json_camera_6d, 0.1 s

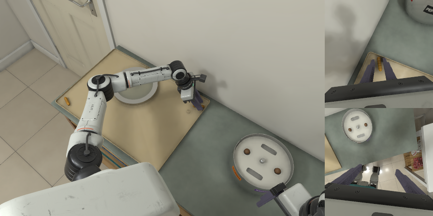R 280 287 581, 3 53 85, 46 75 -48, 128. L 175 -17 1161, 45 51 74, -11 85 -52, 30. Base. Camera 1808, -3 -53 -85
{"right": {"position": [0.280, 0.287, 0.581], "rotation": [0.886, -0.406, 0.222, 0.462, 0.746, -0.479], "gripper": 0.128}, "left": {"position": [0.175, -0.017, 1.161], "rotation": [0.887, -0.155, -0.436, -0.107, 0.848, -0.519], "gripper": 0.030}, "base": [0.000, 0.000, 0.000]}

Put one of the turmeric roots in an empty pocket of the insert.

{"right": {"position": [0.280, 0.287, 0.581], "rotation": [0.886, -0.406, 0.222, 0.462, 0.746, -0.479], "gripper": 0.128}, "left": {"position": [0.175, -0.015, 1.163], "rotation": [0.886, -0.155, -0.436, -0.107, 0.849, -0.518], "gripper": 0.030}, "base": [0.000, 0.000, 0.000]}
